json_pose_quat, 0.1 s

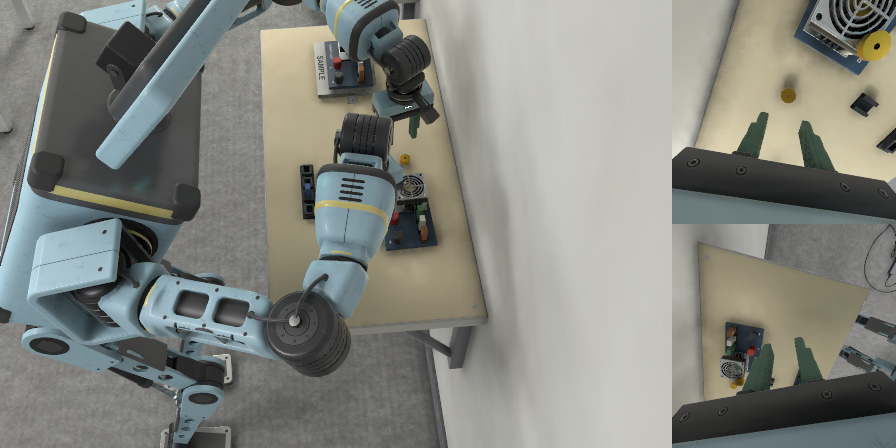R 467 -113 182, 1 0 -100, -89 -45 -1, 29. L 567 180 57, 0 1 -100, -96 -27 0, 41. Base. Camera 386 -881 1272, 2 57 -82, 100 -8 -3
{"right": {"position": [0.467, -0.113, 0.182], "rotation": [0.001, -0.851, 0.526, -0.003], "gripper": 0.029}, "left": {"position": [0.567, 0.180, 0.057], "rotation": [0.003, -0.797, 0.604, 0.001], "gripper": 0.041}, "base": [0.000, 0.000, 0.000]}

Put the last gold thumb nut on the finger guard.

{"right": {"rotation": [0.000, -0.850, 0.526, -0.003]}, "left": {"position": [0.570, 0.167, 0.038], "rotation": [0.003, -0.797, 0.604, 0.000]}}
